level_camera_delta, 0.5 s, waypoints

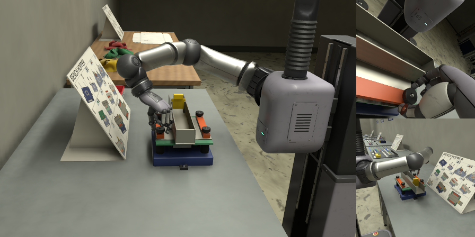R -37 414 924, 1 100 -1, 91 -1 -42, 20, tips 13 17 104, 13 62 106, 6 36 62, -8 34 55. Base. Camera 522, 1 38 92, 100 -4 0

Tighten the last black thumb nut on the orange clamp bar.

R500500500500514500491t499505500i499493500m500500500r500500500 B500500500
